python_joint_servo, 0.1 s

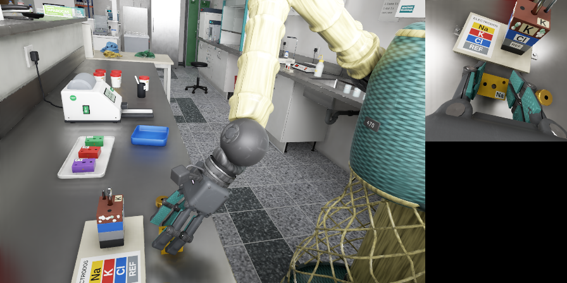R joints 122 -12 44 92 81 40 103, 782 263 32, 57 9 -81, 15 -99 0, 53. Torso joints 660. Camera 775 656 413, -15 -90 -42, -99 12 10
arm.servo_j([2.128, -0.210, 0.770, 1.609, 1.412, 0.706, 1.803])
arm.gripper.move(0.053)
torso.move(0.660)

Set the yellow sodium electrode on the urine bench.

arm.gripper.move(0.066)
